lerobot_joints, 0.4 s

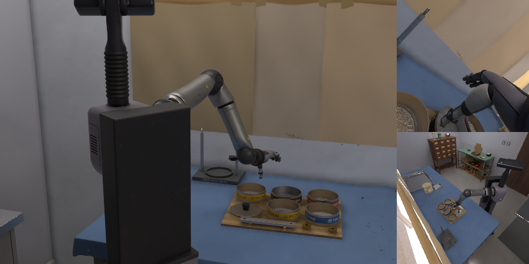R joints 139 61 -70 105 -13 63 31, 113 -675 143, 17 -49 -85, 15 -84 51, 81, tips 13 -10 103, 18 89 104, 3 90 105, -11 90 102. Torso joints 804. Base. Camera -1193 630 800, 77 -57 -27, -59 -80 0
{"j1.pos": 138.8, "j2.pos": 60.6, "j3.pos": -69.7, "j4.pos": 104.9, "j5.pos": -12.7, "j6.pos": 62.8, "j7.pos": 30.9, "grip.pos": 100, "thumb_x.pos": 12.6, "thumb_y.pos": -10.4, "thumb_z.pos": 103.3, "index_x.pos": 17.7, "index_y.pos": 89.0, "index_z.pos": 104.3, "middle_x.pos": 3.4, "middle_y.pos": 89.6, "middle_z.pos": 105.3, "ring_x.pos": -10.5, "ring_y.pos": 89.9, "ring_z.pos": 102.2, "t1.pos": 803.8, "forward.pos": 0.0, "left.pos": 0.0, "turn_left.pos": 0.0}

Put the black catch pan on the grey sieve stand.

{"j1.pos": 140.3, "j2.pos": 61.5, "j3.pos": -70.4, "j4.pos": 108.4, "j5.pos": -2.4, "j6.pos": 58.8, "j7.pos": 24.8, "grip.pos": 100, "thumb_x.pos": 12.5, "thumb_y.pos": -10.3, "thumb_z.pos": 103.3, "index_x.pos": 17.8, "index_y.pos": 89.0, "index_z.pos": 104.3, "middle_x.pos": 3.3, "middle_y.pos": 89.6, "middle_z.pos": 105.3, "ring_x.pos": -10.6, "ring_y.pos": 89.9, "ring_z.pos": 102.2, "t1.pos": 803.5, "forward.pos": 0.2, "left.pos": 0.0, "turn_left.pos": 0.0}
